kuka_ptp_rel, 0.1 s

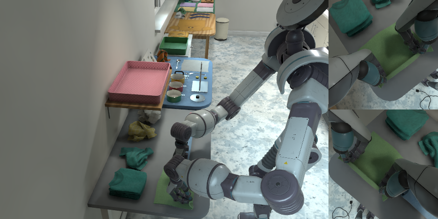R joints 46 -1 -55 85 30 -100 49, 494 226 779, -63 -1 -78, 76 18 -62, 0, tips 21 44 154, 30 62 155, 5 60 153. L joints 47 64 -58 100 71 -73 24, 492 386 777, -63 -1 -77, -76 16 62, 0, tips 20 -49 154, 26 -67 154, 5 -64 154. Torso joints 535. Base. Camera 456 1285 1892, 13 -82 -56, -99 -15 -1

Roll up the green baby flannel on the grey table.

R: PTP_REL {A1 0.06, A2 -0.01, A3 0.03, A4 -0.12, A5 0.05, A6 0.04, A7 -0.06}
L: PTP_REL {A1 0.08, A2 -0.12, A3 -0.04, A4 -0.13, A5 -0.02, A6 -0.22, A7 0.06}
